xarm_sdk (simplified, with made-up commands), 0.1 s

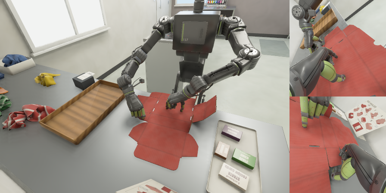R 649 -170 858, 5 7 -100, 58 81 9, 25, tips 18 19 106, 17 75 107, 6 44 74, -10 40 66, -21 39 60. L 536 4 877, 0 0 -100, -8 100 0, 45, tips 15 -7 125, 15 -90 126, 6 -43 73, -10 -40 66, -22 -39 59. Base. Camera 1168 131 1450, -71 -36 -60, -41 91 -6
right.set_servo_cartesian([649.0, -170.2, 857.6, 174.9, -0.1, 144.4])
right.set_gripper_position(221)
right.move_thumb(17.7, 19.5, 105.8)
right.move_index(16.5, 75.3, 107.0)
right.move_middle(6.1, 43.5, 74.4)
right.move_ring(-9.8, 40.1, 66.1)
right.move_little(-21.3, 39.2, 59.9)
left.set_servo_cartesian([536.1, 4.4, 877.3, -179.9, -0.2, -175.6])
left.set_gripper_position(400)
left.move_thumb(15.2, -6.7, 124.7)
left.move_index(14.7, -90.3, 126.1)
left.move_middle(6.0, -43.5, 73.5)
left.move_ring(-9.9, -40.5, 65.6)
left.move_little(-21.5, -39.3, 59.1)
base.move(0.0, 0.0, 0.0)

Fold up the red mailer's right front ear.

right.set_servo_cartesian([649.8, -162.5, 854.1, 174.7, -0.3, 144.3])
right.set_gripper_position(216)
right.move_thumb(20.0, 19.9, 105.8)
right.move_index(16.5, 75.4, 107.0)
right.move_middle(6.1, 43.5, 74.5)
right.move_ring(-9.8, 40.2, 66.5)
right.move_little(-21.1, 39.3, 59.9)
left.set_servo_cartesian([536.3, 10.0, 868.2, -179.8, -0.2, -175.8])
left.set_gripper_position(0)
left.move_thumb(17.2, -40.7, 119.7)
left.move_index(17.8, -56.3, 122.1)
left.move_middle(6.0, -43.5, 70.5)
left.move_ring(-9.9, -40.5, 62.8)
left.move_little(-20.5, -39.3, 56.0)
